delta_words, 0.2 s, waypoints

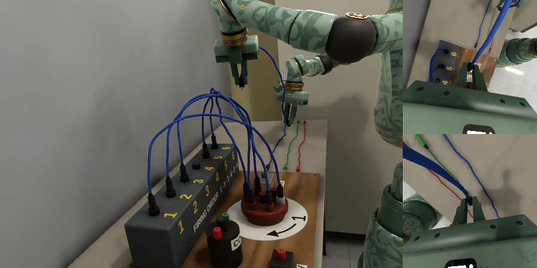R 300 346 1181, -20 98 1, -68 -15 72, 13. L 98 120 889, 9 91 41, 96 3 -27, 13. Base. Camera 1266, -4 29 96, 99 14 0

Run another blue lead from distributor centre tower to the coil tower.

R left 2 up 5 near 22 tipnear 2 cw 1 tipleft 2 close 13 L left 3 up 13 near 7 tipaway 3 ccw 1 tipright 1 close 13 B499500500
